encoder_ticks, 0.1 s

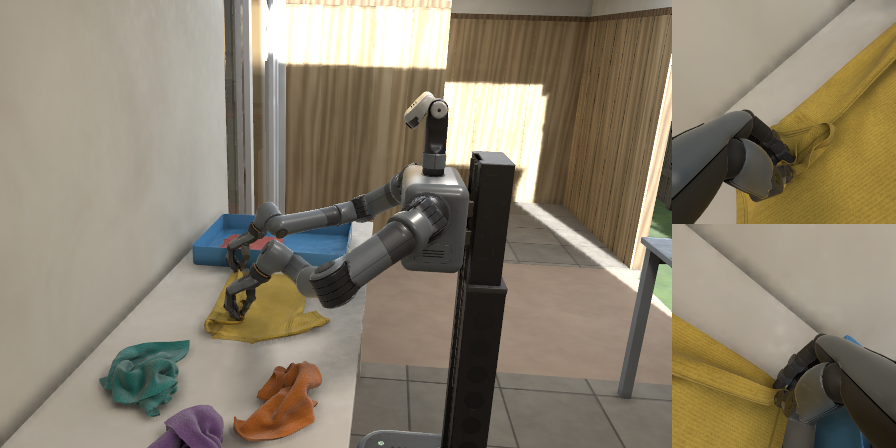R joints 36 48 -44 92 33 -61 47, 673 -235 835, 0 1 -100, 100 -1 0, 0, tips 16 44 121, 24 57 124, 6 57 125, -13 51 121. L joints 51 52 -73 111 27 -68 81, 581 96 831, 0 0 -100, -100 0 0, 0, tips 17 -45 120, 25 -59 125, 6 -57 124, -13 -52 121. Torso joints 629. Base. Camera 187 1628 1605, 8 -95 -30, -100 -9 3
2459,2593,1550,3093,2425,1355,2583,0,16,44,121,24,57,124,6,57,125,-13,51,121,2623,2640,1218,3307,2351,1271,2965,0,17,-45,120,25,-59,125,6,-57,124,-13,-52,121,629,0,0,2048

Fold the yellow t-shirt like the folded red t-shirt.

2457,2590,1549,3089,2422,1359,2583,0,21,70,107,22,38,116,6,47,120,-13,51,121,2618,2641,1217,3312,2345,1270,2968,0,21,-69,108,23,-38,116,6,-49,119,-13,-52,121,629,0,0,2048
